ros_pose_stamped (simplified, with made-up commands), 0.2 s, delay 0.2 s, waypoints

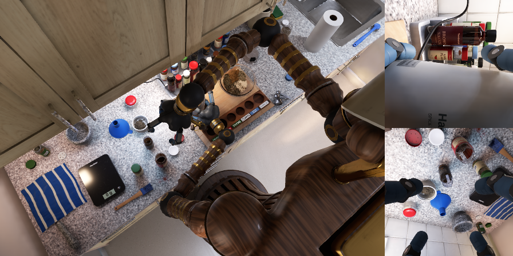R 506 177 330, 17 29 -94, 24 91 33, 105, tips 0 -62 179, 62 0 178, 0 62 178, -63 0 179. L 631 -71 93, 99 -4 -15, 14 69 71, 129, tips 0 73 179, 75 0 179, 0 -75 179, -72 0 179. Base. Camera 171 337 1333, 25 -23 -94, -60 -80 3
right_pose: {position: {x: 0.5056, y: 0.1771, z: 0.3296}, orientation: {x: 0.134, y: 0.976, z: 0.160, w: 0.066}}
right_gripper: {position: 0.1052}
right_thumb: {thumb_x: 0.0000, thumb_y: -0.0623, thumb_z: 0.1788}
right_index: {index_x: 0.0624, index_y: -0.0003, index_z: 0.1785}
right_middle: {middle_x: -0.0002, middle_y: 0.0625, middle_z: 0.1785}
right_ring: {ring_x: -0.0626, ring_y: -0.0002, ring_z: 0.1786}
left_pose: {position: {x: 0.6311, y: -0.0713, z: 0.0932}, orientation: {x: 0.309, y: 0.693, z: 0.242, w: 0.604}}
left_gripper: {position: 0.1286}
left_thumb: {thumb_x: 0.0000, thumb_y: 0.0731, thumb_z: 0.1788}
left_index: {index_x: 0.0748, index_y: 0.0002, index_z: 0.1788}
left_middle: {middle_x: 0.0003, middle_y: -0.0750, middle_z: 0.1791}
left_ring: {ring_x: -0.0716, ring_y: 0.0000, ring_z: 0.1787}
base: {forward: 0.0000, left: 0.0000, turn_left: 0.000}

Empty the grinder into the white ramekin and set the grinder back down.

right_pose: {position: {x: 0.5057, y: 0.1773, z: 0.3294}, orientation: {x: 0.134, y: 0.976, z: 0.160, w: 0.066}}
right_gripper: {position: 0.1044}
right_index: {index_x: 0.0618, index_y: -0.0003, index_z: 0.1784}
right_middle: {middle_x: -0.0002, middle_y: 0.0623, middle_z: 0.1785}
right_ring: {ring_x: -0.0624, ring_y: -0.0002, ring_z: 0.1787}
left_pose: {position: {x: 0.6304, y: -0.0715, z: 0.0940}, orientation: {x: 0.303, y: 0.698, z: 0.240, w: 0.603}}
left_gripper: {position: 0.1117}
left_thumb: {thumb_x: 0.0000, thumb_y: 0.0725, thumb_z: 0.1787}
left_index: {index_x: 0.0674, index_y: -0.0016, index_z: 0.1788}
left_middle: {middle_x: 0.0003, middle_y: -0.0693, middle_z: 0.1791}
left_ring: {ring_x: -0.0726, ring_y: 0.0000, ring_z: 0.1787}
base: {forward: 0.0000, left: -0.0002, turn_left: 0.000}
